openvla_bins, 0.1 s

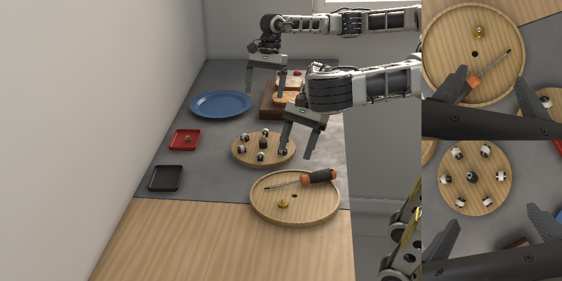R 167 -154 1566, -10 97 22, -86 -20 48, 100. L 226 26 1335, -28 95 14, -71 -31 63, 70. Base. Camera 1686, -7 -86 -50

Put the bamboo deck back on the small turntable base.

128 128 128 128 128 128 231 128 128 128 128 128 128 163 128 128 136
